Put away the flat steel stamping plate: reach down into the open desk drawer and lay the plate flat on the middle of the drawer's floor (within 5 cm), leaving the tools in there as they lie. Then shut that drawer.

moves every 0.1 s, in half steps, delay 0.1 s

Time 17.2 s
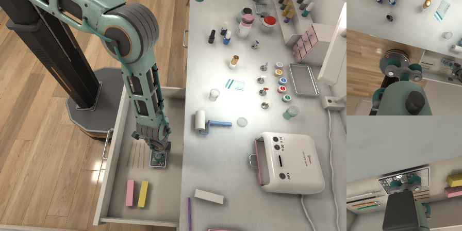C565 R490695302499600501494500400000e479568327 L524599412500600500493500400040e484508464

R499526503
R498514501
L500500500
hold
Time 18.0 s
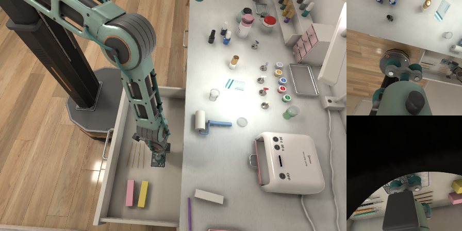C565 R490699302500600500494500400000e478574327 L524599412500600500493500400040e484508464

hold
hold
hold
hold
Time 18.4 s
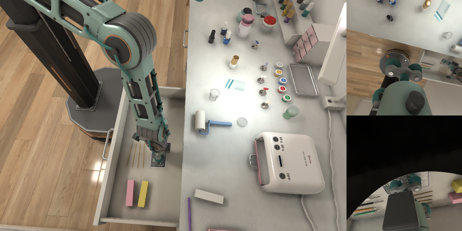C565 R490699302500600500494500400040e478573327 L524599412500600500493500400040e484508464

hold
hold
hold
R494470502
R489438504
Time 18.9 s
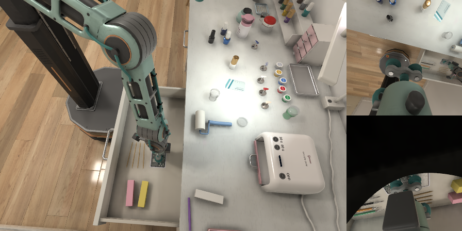C565 R490699302500600500494500400040e478573327 L524599412500600500493500400040e484508464

R475416513501500497500
R458410524500500494500
R440420539499500485500
R428434552498500477500
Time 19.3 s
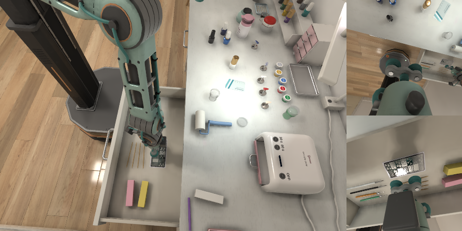C565 R485683304503600500494500400040e481556328 L524599412500600500493500400040e484508464

R421446557499500475500
R418456560499500475500
R413466564499500475500
R411476565501500474500
